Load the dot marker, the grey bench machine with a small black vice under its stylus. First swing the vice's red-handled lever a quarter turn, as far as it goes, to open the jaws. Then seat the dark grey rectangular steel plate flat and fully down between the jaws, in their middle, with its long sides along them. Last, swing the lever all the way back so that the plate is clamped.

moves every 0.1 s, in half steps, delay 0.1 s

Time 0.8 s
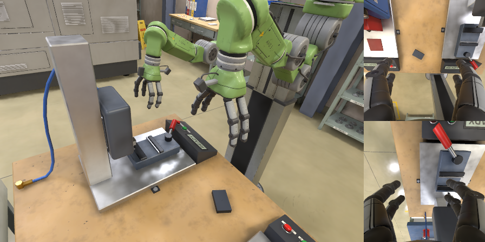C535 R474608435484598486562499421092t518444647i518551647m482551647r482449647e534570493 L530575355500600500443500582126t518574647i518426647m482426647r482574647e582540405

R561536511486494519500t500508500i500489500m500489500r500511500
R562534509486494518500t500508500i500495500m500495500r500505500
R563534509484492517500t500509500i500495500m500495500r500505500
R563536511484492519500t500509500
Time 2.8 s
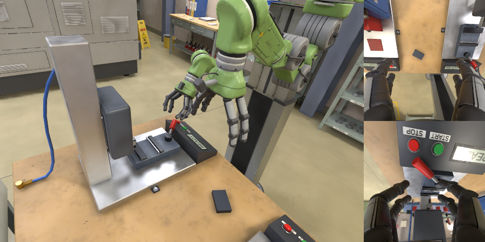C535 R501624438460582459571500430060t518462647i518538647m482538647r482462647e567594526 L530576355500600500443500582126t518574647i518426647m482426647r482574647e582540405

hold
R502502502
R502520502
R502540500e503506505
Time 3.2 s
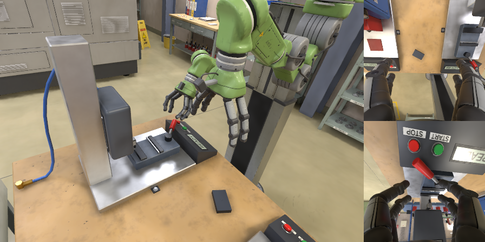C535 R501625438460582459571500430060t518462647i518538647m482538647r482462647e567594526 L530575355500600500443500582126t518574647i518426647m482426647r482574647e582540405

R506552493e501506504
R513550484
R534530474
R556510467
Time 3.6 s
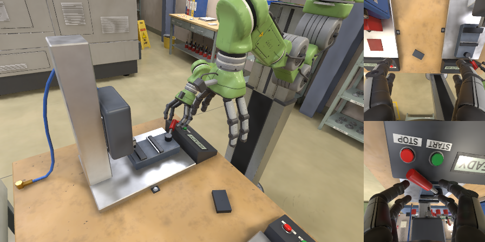C535 R503635436460582459571500430060t518462647i518538647m482538647r482462647e568596527 L530576355500600500443500582126t518574647i518426647m482426647r482574647e582540405

R568502459
R567502453t500507500
R561502445t500509500
R554500438t500510500
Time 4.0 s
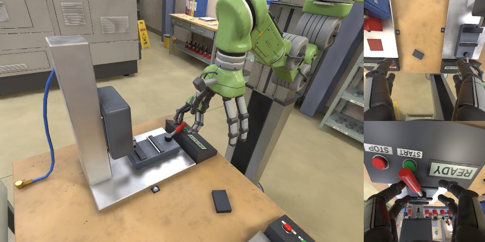C535 R517635426459582460571501429066t518455647i518538647m482538647r482462647e566597524 L530575355500600500443500582126t518574647i518426647m482426647r482574647e582540405

R547500432t501511499
R537500430t500512499
R528500436t500512499
R520500445t500511499
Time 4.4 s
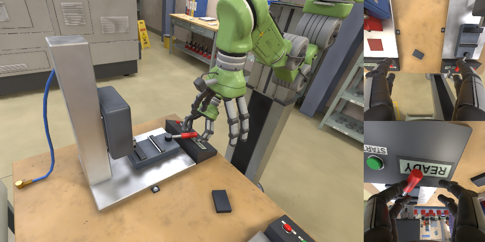C535 R524635414459582460571501429062t519459646i518538647m482538647r482462647e564597515 L530575355500600500443500582126t518574647i518426647m482426647r482574647e582540405

R516500454t500510499
R512500464t500510499
R509500477
R504500491
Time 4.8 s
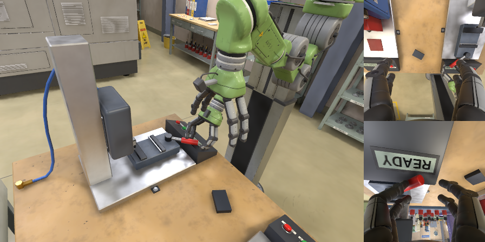C535 R527635406459582460570501429062t519460646i518538647m482538647r482462647e563596506 L530575355500600500443500582126t518574647i518426647m482426647r482574647e582540405

hold
Rt499512499
hold
Re498508498
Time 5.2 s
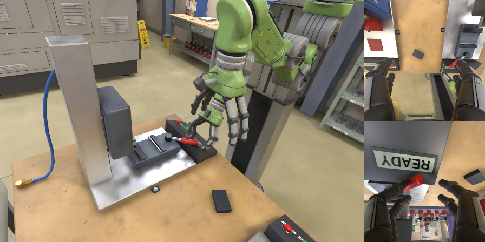C535 R527635406459582460570501429062t519460646i518538647m482538647r482462647e563596506 L530575355500600500443500582126t518574647i518426647m482426647r482574647e582540405

Rt499513499e499524496 Le498498500
Re497534493 Le500496500
Rt499513499e497532493 Le500496500
Rt499514499e497530493 Le500500502
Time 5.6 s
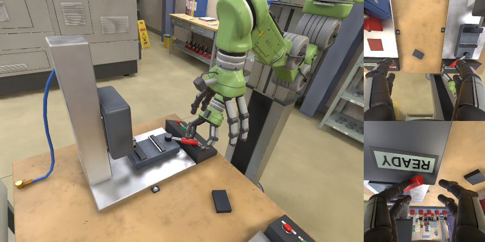C535 R527635406459582460570501429061t519460647i518538647m482538647r482462647e563600505 L530575355500600500443500582126t518574647i518426647m482426647r482574647e582540405

Re498526491
Re498526491 Le498502498
Re498526491 Le498498500
Rt499514499e497522493 Le502498500
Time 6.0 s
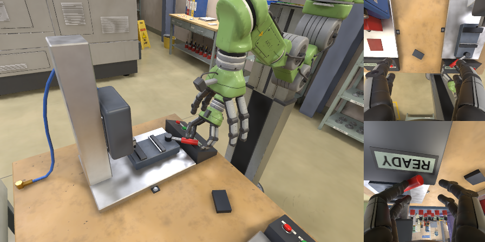C535 R527635406459582461570501429061t518461647i518538647m482538647r482462647e563607503 L530575355500600500443500582126t518574647i518426647m482426647r482574647e582540405

Re497520493 Le500500502
Rt499515498
R502490498e498512498 L504502499500494502500t500494500i500506500m500506500r500494500e498500500
R504472511t500515498 L508508500497482504500t500489500i500511500m500511500r500489500e509522504
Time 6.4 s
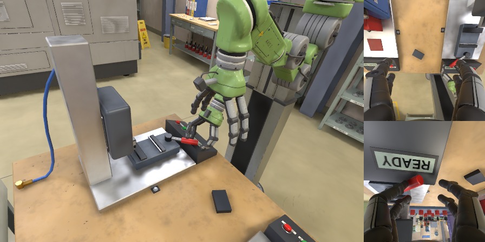C535 R527635406459582461570501429060t518462647i518538647m482538647r482462647e563609502 L530575355500600500442500582126t518574647i518426647m482426647r482574647e582539405

R499450524 L515512499494468507500t500495502i500505502m500505502r500495502e512540509
R487432542t500496501 L518514502492454509500t500489503i500517504m500517504r500483504
R472434564t500489501 L519516506490448508500t500499499i500503499m500503499r500497499
R456460595t500489501 L518526510488446508500t500501498i500499498m500499498r500501498
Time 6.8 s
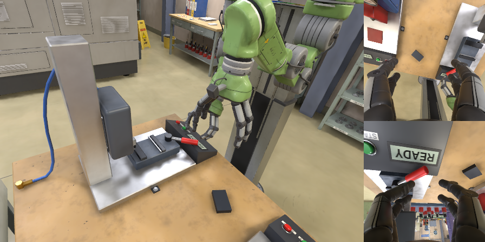C535 R526624411460582459571500430050t518471646i518538647m482538647r482462647e563611503 L532578354495600495422500563104t518561649i518441650m482441650r482559650e585547407

R444484611 L514532509487446505500t500502498i500496497m500496497r500504497
R439490616t500497500 L515538505487444503500t500495501i500507501m500507501r500493501
R439492614 L516540501487444503500t500484501i500524501m500524501r500476501
R441492614 L516542501487446503500t500500499i500498499m500498499r500502499e512542523
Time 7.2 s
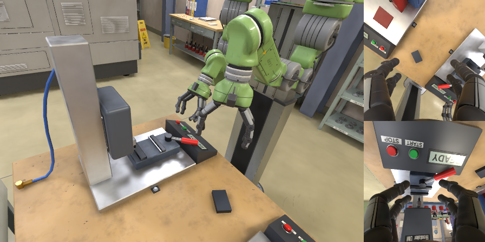C535 R514620434460582458571499430059t518463646i518538647m482538647r482462647e563612517 L536586355496598483404500526101t518560648i518443648m482443648r482557648e588560411

R444492613 L516546503485446501500e513532525
R443492615 L518550504486444499500
R443492617 L516552503486444499500e503534517
R443490617 L514554501486446497500t500501500
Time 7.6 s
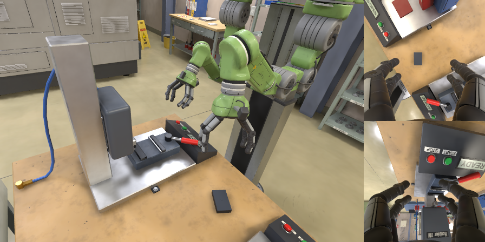C535 R501619458460582458572499430060t518462646i518538647m482538647r482462647e569612528 L539596355504596473401500486106t518561646i518439647m482439647r482561647e590569416

R441492614 L514558501487446495500
R442492612 L514558501487444495500
R444492611 L514560501487444493500
R447492607 L516564501488446491500
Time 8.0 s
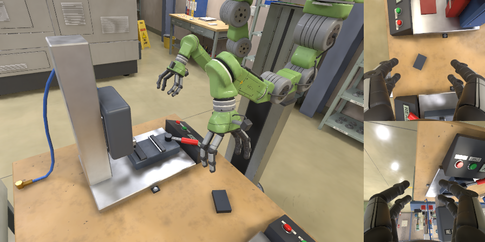C535 R488617482460582458571499430060t518462646i518538647m482538647r482462647e573611526 L542608355520593468415500447108t518562646i518438646m482438646r482562646e589576418

R454494593 L516566501488446489500
R467494569 L514566501490446490500
R481496543 L515568499492446490500
R492496519 L516570499492444488500
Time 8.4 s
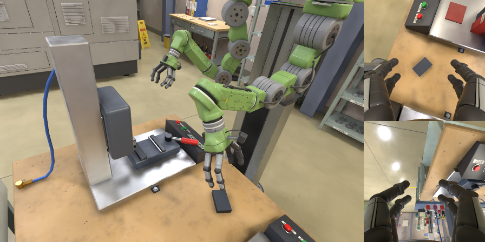C535 R479616499460582458571499430060t518462646i518538647m482538647r482462647e566611524 L546625355541588475448501415108t518562646i518438646m482438646r482562646e583581415

L517570497494446489500e466496468
L515572497494448489500
L515564497496454491500
L511548498497466493500
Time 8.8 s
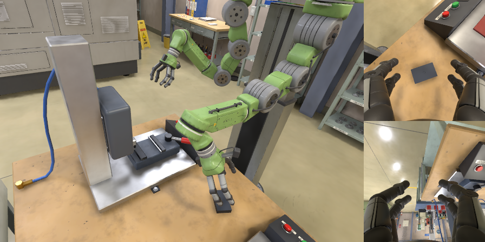C535 R479616500460582459571500430060t518462646i518538647m482538647r482462647e566611524 L549638355556582489480501402108t518562646i518438646m482438646r482562646e577580409

L508528502499478496500
L505510503
hold
hold
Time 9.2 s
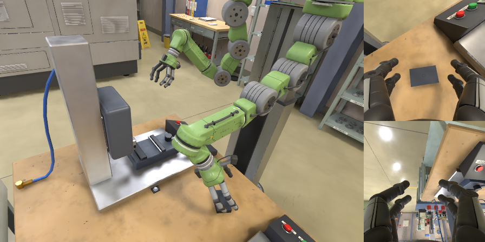C535 R479616500460582459571500430060t518462646i518538647m482538647r482462647e566611524 L551644355559581497494500400108t518562646i518438646m482438646r482562646e573580404

L502498500
hold
hold
hold
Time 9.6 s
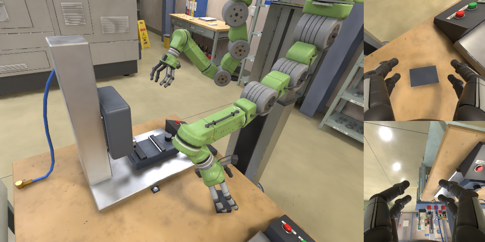C535 R479616500460582459571500430060t518462646i518538647m482538647r482462647e566611524 L551644355559581496493500400108t518562646i518438646m482438646r482562646e574581404

hold
hold
hold
hold
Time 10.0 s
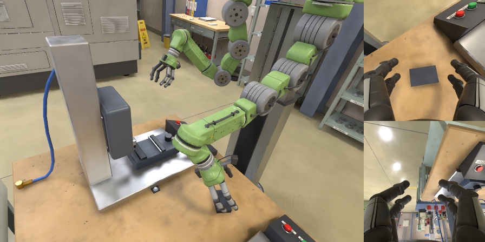C535 R479616500460582459571500430060t518462646i518538647m482538647r482462647e566611524 L551644355559581496493500400108t518562646i518438646m482438646r482562646e574581404

L504498503
hold
L504498503
hold
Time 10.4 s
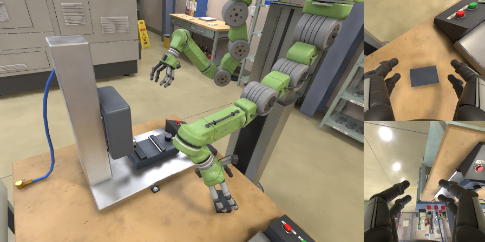C535 R479616500460582459571500430060t518462646i518538647m482538647r482462647e566611524 L551644355559581496493500400108t518562646i518438646m482438646r482562646e574581405

hold
L504512501t500496500i500504500m500504500r500496500
L506526499t500490500i500509500m500509500r500491500
L506534499t500488500i500513500m500513500r500487500
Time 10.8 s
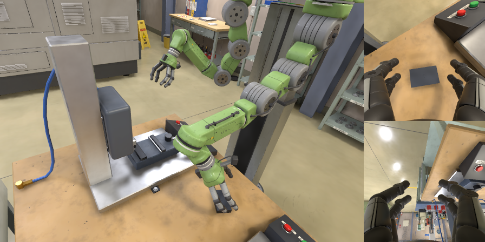C535 R479616500460582459571500430060t518462646i518538647m482538647r482462647e566611524 L551646355559581496493500400103t518560646i518441646m482440646r482559646e574581405

L504536501t500491500i500513500m500513500r500487500
L504532501t500495500i500513500m500513500r500487500
L504526503t500496500i500513500m500513500r500487500
L502514502t500495500i500512500m500500501r500498500
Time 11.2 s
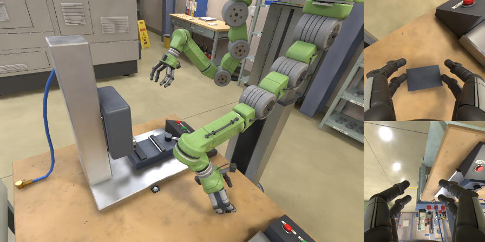C535 R479616500460582459571500430060t518462646i518538647m482538647r482462647e566611524 L552653355559581496494500400075t518548646i518457646m482454646r482546646e574584404

L504508503t500493500i500505500r500499500
Lt500491500i500504500m500501500r500499500
Lt500489500i500503500m500499500r500499500
Lt500497500i500509499m500509500r500490500
